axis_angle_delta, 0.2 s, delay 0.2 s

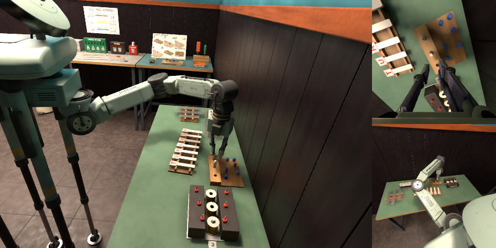R 759 -188 114, 2 -2 -100, 80 -59 3, 21. Base. Camera 511 -833 607, 16 86 -49, 99 -15 6

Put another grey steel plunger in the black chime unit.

position: 0.4 1.4 -2.2; rotation: 0.55 0.70 -0.45 1.9
